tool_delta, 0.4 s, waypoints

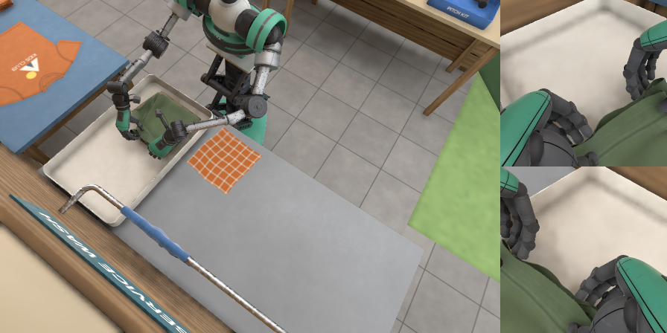R -441 1158 670, 37 93 3, -38 18 -91, 26, tips 15 26 124, 21 67 125, 4 67 125, -13 67 121, -28 69 109. L -344 1149 603, -17 89 42, 76 -15 63, 17, tips 15 -31 124, 21 -63 124, 4 -63 125, -13 -62 121, -28 -64 110. Base. Camera 1234, 5 91 41, 100 -6 0

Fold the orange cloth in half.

R499513496494500500516t501491500i500510500m500510500r500510500l500510500 L498487497505499502519t500511501i500490502m500489500r500488500l500487500 B500500500
